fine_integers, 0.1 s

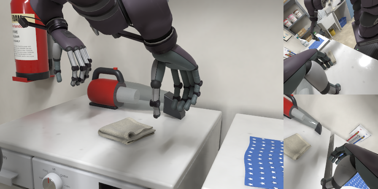R 451 241 131, -1 0 -100, 86 50 0, 60, tips 15 4 140, 21 80 141, 4 79 141, -13 80 136, -28 83 121. L 263 555 146, 0 0 -100, -51 86 0, 60, tips 15 -4 140, 21 -79 141, 4 -80 141, -12 -80 136, -27 -83 121. Camera 190 -303 308, 34 91 -24, 94 -34 2
45090,24110,13106,-15626,-27199,33,6024,1494,421,13993,2092,7973,14084,386,7917,14065,-1273,7981,13553,-2764,8254,12081,26325,55479,14564,8357,-30278,49,6012,1498,-441,13999,2105,-7945,14081,417,-7961,14105,-1239,-8001,13606,-2745,-8260,12087

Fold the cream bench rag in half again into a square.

done
